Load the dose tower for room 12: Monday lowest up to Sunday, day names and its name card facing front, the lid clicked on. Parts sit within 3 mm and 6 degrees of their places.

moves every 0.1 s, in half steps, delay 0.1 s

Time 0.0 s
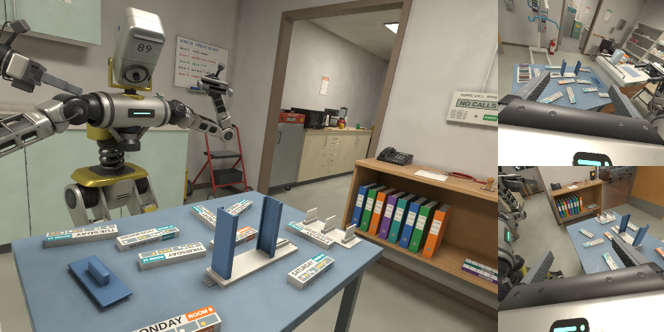C515 R398514426584533543548493413110e326562418 L469501527524518405404489474110e476552614

hold
R500496500 L500496500
R500484500e500484500 L500484500e500484500
R500468500e500468500 L500468500e500470498
R500456500e500456500 L500456500e500456500
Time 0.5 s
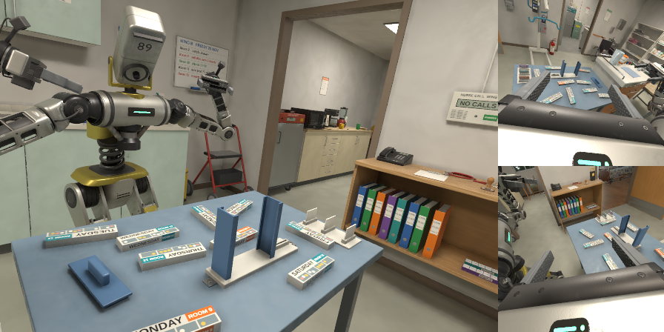C515 R398510426584533543548493413110e326558417 L470497527524518405404489474110e476548614

R500448500e500448496 L500448500e499444506
R500448500e500450496 L500448500e501446506
R500458500e500458500 L500456500e500456500
R500458500e500458500 L500458500e500458500
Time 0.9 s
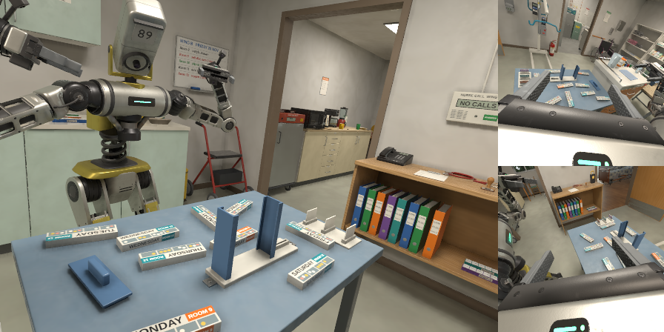C515 R398499426584533543548493413110e326547417 L470487527524518405404489474110e476537615

R500458500e500458500 L500460500e500460500
R500460500e500460500 L500460500e500460500
R500462500e500462502 L500462500e500462498
R500470500e501468506 L500468500e501472494
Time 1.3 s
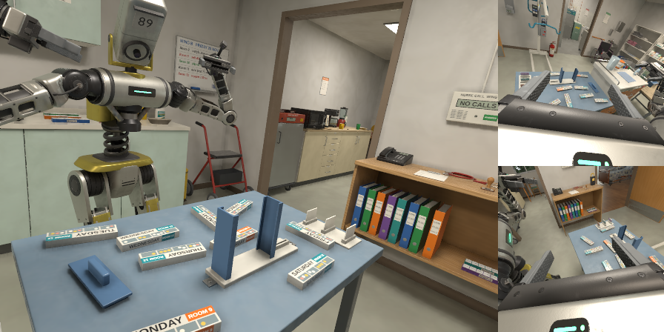C515 R398489426584533543548493413110e326538417 L470477527524518405404489474110e476528615

R500484500e501482506 L500484500e501488490
L500496500
hold
hold
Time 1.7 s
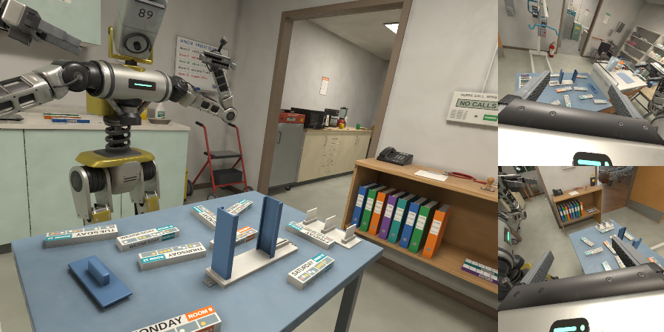C515 R398489426584533543548493413110e326536418 L470476527524518405404489474110e476527613

hold
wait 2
L504500498
L507502493500500502500
L511504489503500506500e505494493
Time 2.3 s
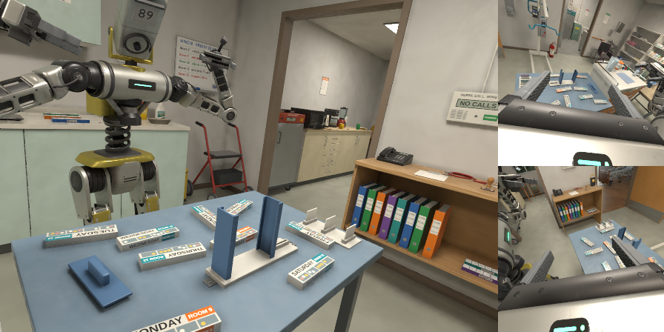C515 R398488426584533543548493413110e326536418 L470476527523518404404489474110e476526614

L517504484505500508500e509492493
L522508480505498508500e509492491
L526512477505498508500e507494491
L530514473505498510500e509494489
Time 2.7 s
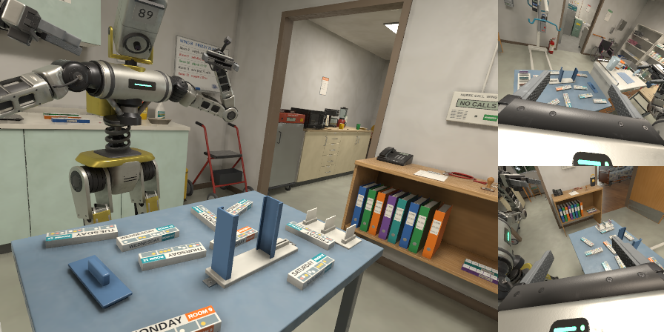C515 R398488426584533543548493413110e326536418 L474477523523522405405485473110e478525612

L535518469507496511500e511490491
L539524464509496511500e513488487
L541532462511496511500e513488485
L543538462513494511500e513488485
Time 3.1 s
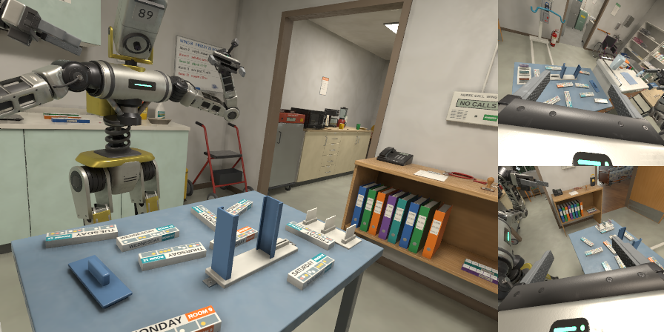C515 R398488426584533543548493413110e326536418 L482482516523530407407479470110e481523609

L545544462515492511500e512484483
L547550461517490508500e513486485
L547556461519490508500e513484487
L547560465519490506500e511484487
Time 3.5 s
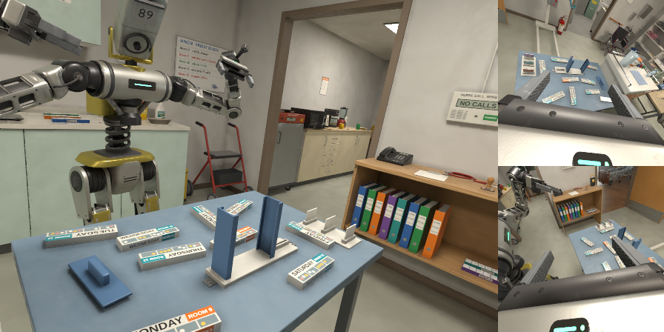C515 R398488426584533543548493413110e326536418 L492492507526543413411476462110e484519605

L547564469520488504500e511482487
L546568476520488504500e509480487
L546570482520488502500e507482489
L545570488522488500500e507482491
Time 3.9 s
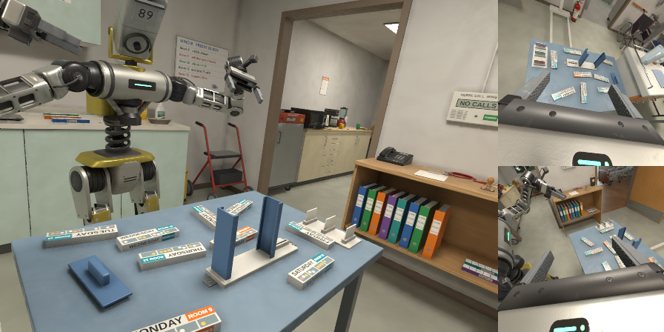C515 R398488426584533543548493413110e326536418 L502507501531556423415479451110e486516603

L544568494522488500500e507480489
L540564498520490498500e505484491
L536558503518490498500e504486496
L535552507518490498500e505486491
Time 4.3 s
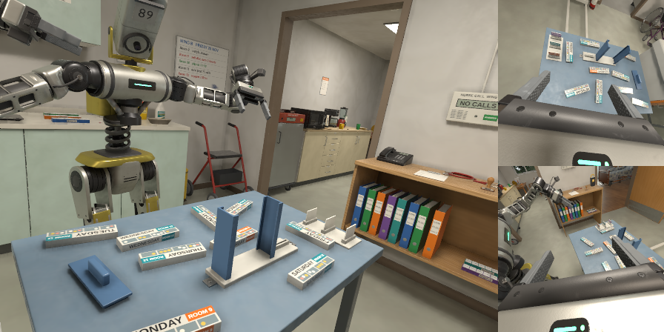C515 R398488426584533543548493413110e326536418 L511522500537567436420489442110e487512601

L531546507516492497500e504488496
L527538508514492497500e504492496
L521530508510494497500e502490498
L515522509508496497500
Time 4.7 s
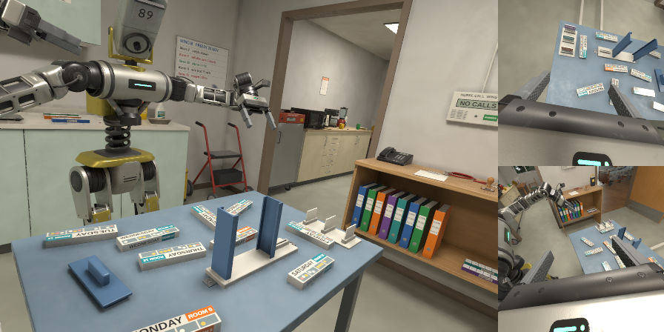C515 R398488426584533543548493413110e326536418 L518531501542573447423497436110e488510600

L509514507
L504508504502498500500
hold
hold
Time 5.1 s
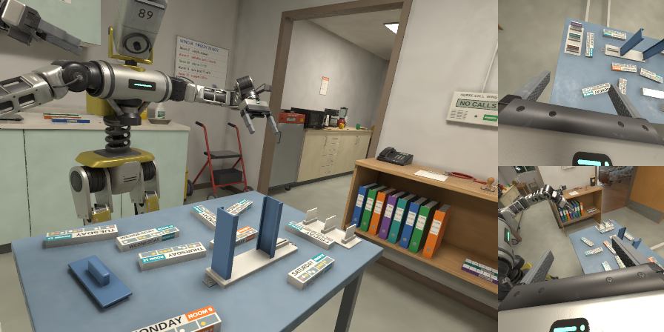C515 R398488426584533543548493413110e326536418 L520534502544574449425500434110e488510600

hold
R502500500
R506502499502502502500
R512506499503502506500e506498495
R518508498503502508500e509500493
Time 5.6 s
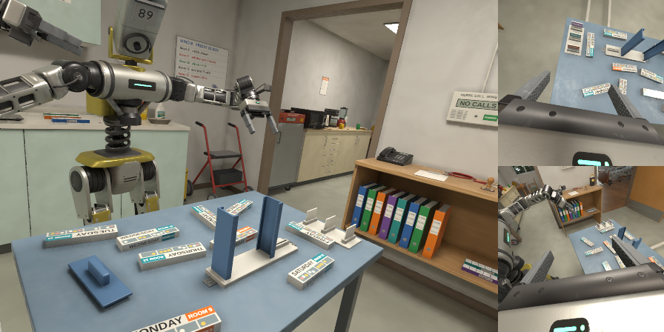C515 R399489426584534543547495412110e326536417 L520534502544574449425500434110e488510600

R524510496505504508500e511496493
R530514495505506512500e511496491
R534518497505508514500e515494489
R538522496507510515500e515494489 L500500500
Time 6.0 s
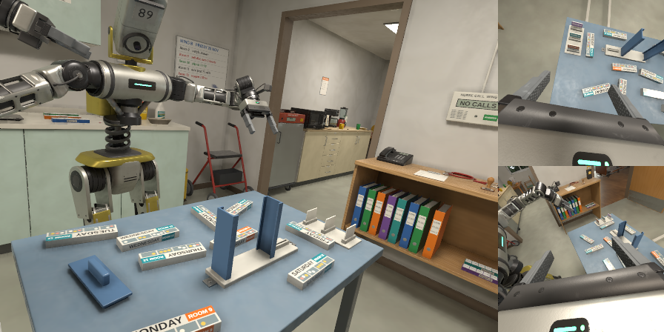C515 R405492425582539541544502410110e329534415 L520534502544574449425500434110e488510600

R542524496508512517500e519490486
R546526496506512518500e519488486
R548528498504514518500e519486486
R548532498504516520500e519486486
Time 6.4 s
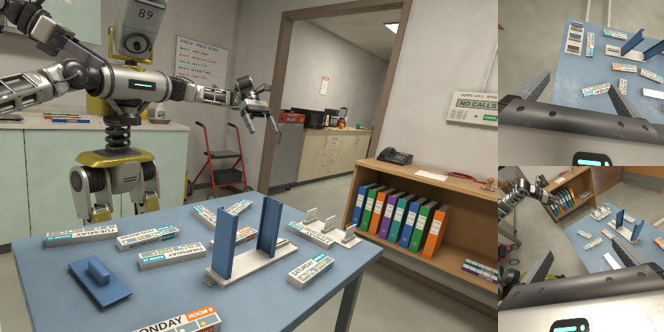C515 R415498424580549535534511407110e333532412 L520533502544574449425500434110e488510600

R548534496504518520500e519484486
R546536494504518520500e519482486
R544538494502520520500e519482486
R544538494500522518500e519480486
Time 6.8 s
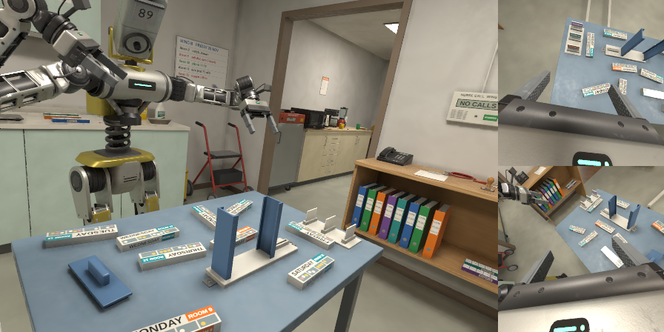C515 R425506423576560526519518403110e337528409 L520534502544574449425500434110e488510600

R541538492498524516500e515478489
R535540489498524516500e513478491
R531540489495524514500e513478491
R529540487495526513500e511476491
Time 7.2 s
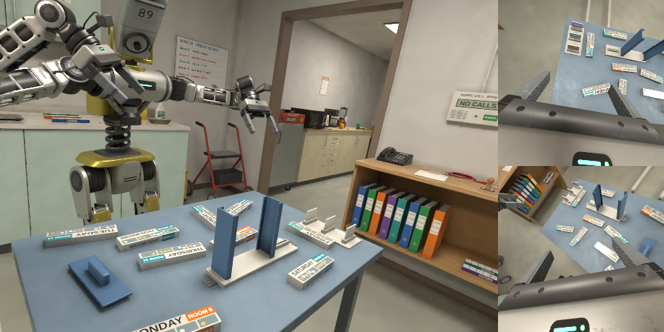C515 R434516421570571509496516401110e340523407 L520534502544574449425500434110e488510600

R525538484493526511500e509476493
R520534482493524509500e505476493
R516534482493522509500e503476494
R512532481493522507500e506478495
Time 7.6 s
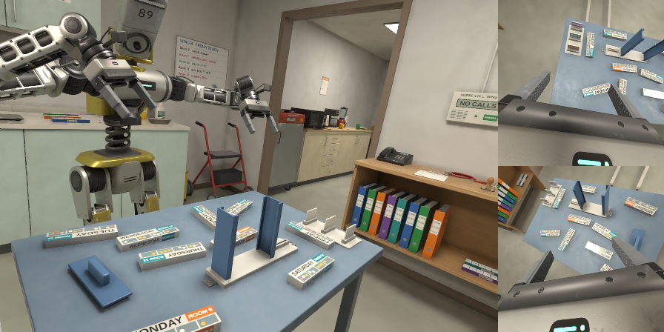C515 R438523417566575494479511403110e342518405 L520534502544574449425500434110e488510600

R508528479492522505500e498480496
R506526479494520503500e500484498
R504524482494518501500e502484500
R502522484494516501500e500484500
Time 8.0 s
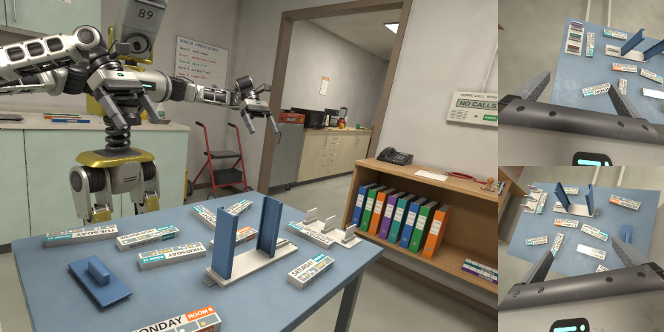C515 R440529413562576481464505407110e342514404 L520533502544574449425500434110e488510600

R500518484494516501500e496482498
R500516484494514501500e498486498
R499512486496510500500e500490500
R499510490496508500500e496494498
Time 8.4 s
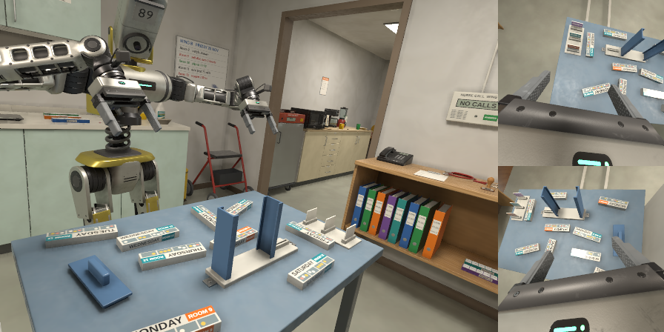C515 R440532410559575471455501411110e342511404 L520534502544574449425500434110e488510600

R499508492496506498500e498496500
R499506494498504498500e500498502
R500504496500504500500e502498500
hold
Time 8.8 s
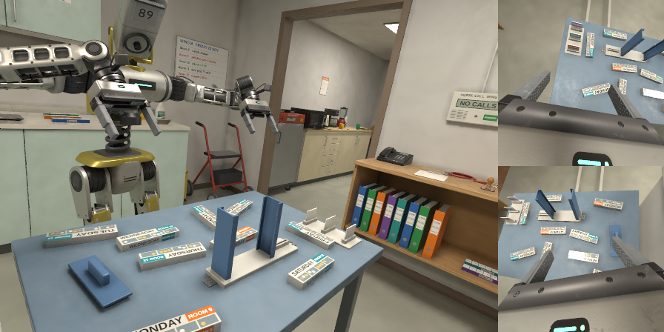C515 R440534408559574468451500413110e341510404 L520533502544574449425500434110e488510600

R500500500
hold
hold
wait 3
B503500500
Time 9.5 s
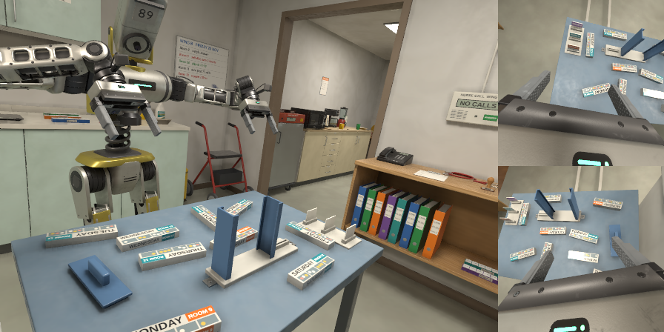C515 R440533408558574468451500413110e341510404 L520533502544574449425500434110e488510600

B513500500
B527500500
B541500501
B552500501
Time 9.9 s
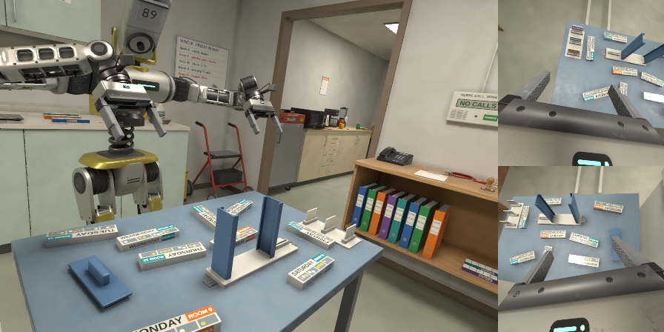C515 R448533403559574468451500413110e350510399 L528533497544574449425500434110e497510594

B558500501
B560500501
B559500501
B554500500
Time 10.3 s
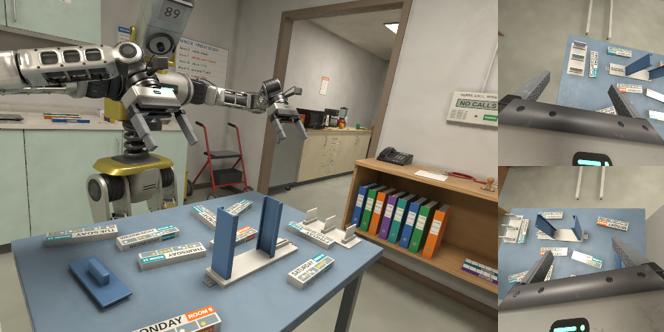C515 R474534387558575468452500412110e373510385 L553534482544574450425500434110e518510581

B545500500
B533500500
B520500501
B507500498
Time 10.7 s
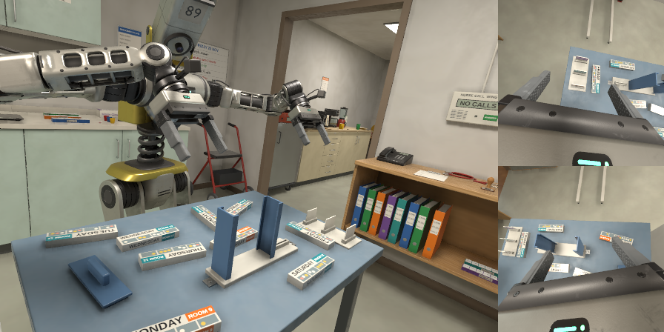C515 R485534381558575468452500412110e386510376 L564534475544574450425500434110e532510572

B501500488
B500500473
R498500498 L500500496 B503500457
B505500444
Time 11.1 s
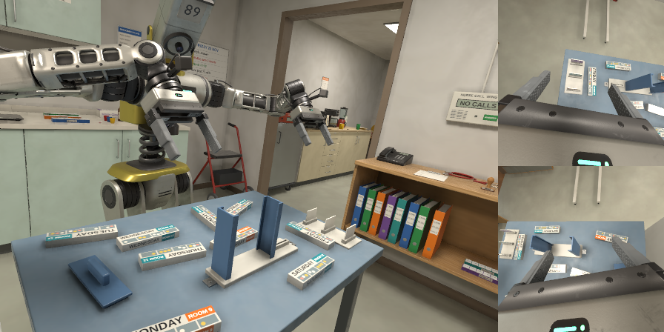C515 R473533375555574462443500418110e377510379 L561533461539574445419500442110e537510564

R498500498 B506500435
B506500432
R498500500 L498498500500502500500 B506500435
B505499442
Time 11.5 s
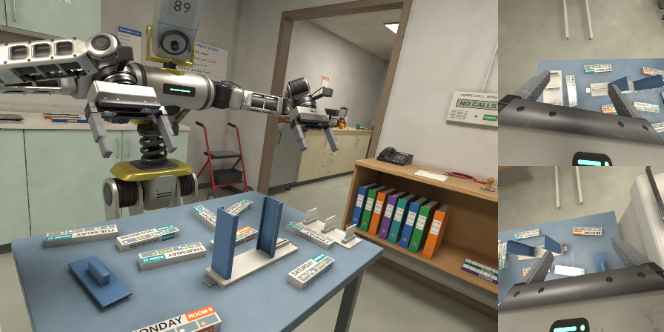C515 R451533367548574453430500429110e355510390 L553534436528574439410500457110e549510538

B504499452
B502500466
R502500500 L502500502 B501500484
R506500501 L504500504500498500500
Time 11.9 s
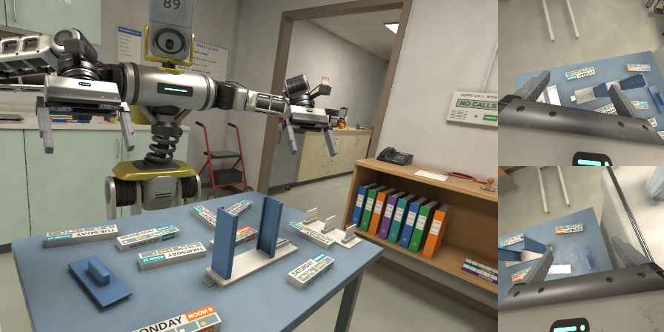C515 R437533364542574448422500437110e344510397 L546533421521574437405500468110e553510524

hold
R500500500
L498500500
hold
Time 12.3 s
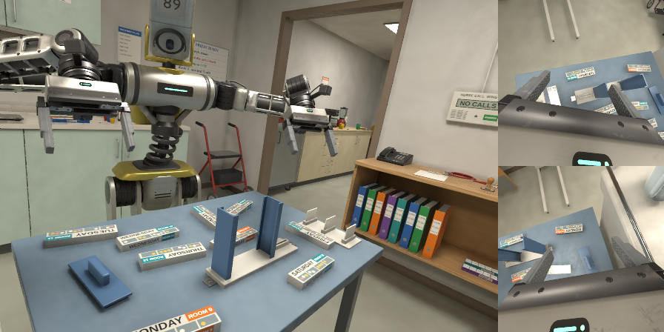C515 R438534364542574448423500437110e345510396 L547533422522574437406500467110e553510524

hold
hold
R500506500e500506500 L500506500e500506500
R500522500e500522500 L500520500e500522500
R500538500e500536500 L500538500e500536500
